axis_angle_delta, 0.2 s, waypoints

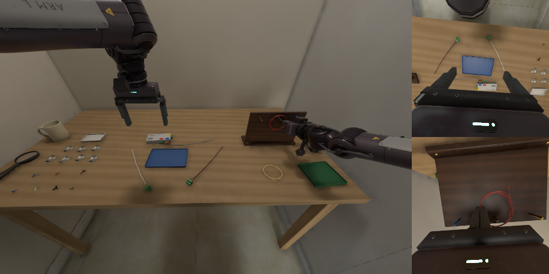R 707 -395 930, 95 1 -31, -1 100 0, 0. L 542 183 1046, 0 0 -100, 0 100 0, 110. Base. Camera 142 -3 1289, 79 -1 -61, -2 -100 0

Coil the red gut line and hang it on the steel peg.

right position: 0.3 0.0 -0.8; rotation: -0.42 -0.07 -0.90 0.1; gripper: 0.0
left position: 0.0 0.0 0.0
base: 0.0 0.0 0.0
